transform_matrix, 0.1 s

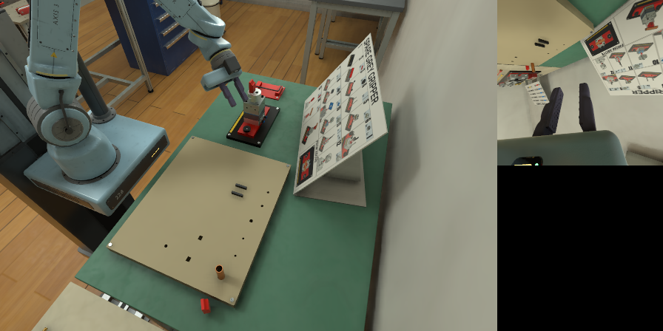R 462 235 169, 67 -40 -62, 52 85 1, 27. Base. Camera 712 -303 602, -26 58 -77, 92 38 -2
matrix: -0.532 0.519 0.669 0.462 0.328 0.855 -0.402 0.235 -0.781 0.005 -0.625 0.169; gripper: 0.027
base: 0.000 0.000 0.000

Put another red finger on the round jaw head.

matrix: -0.502 0.692 0.518 0.474 0.485 0.722 -0.493 0.182 -0.716 0.004 -0.698 0.161
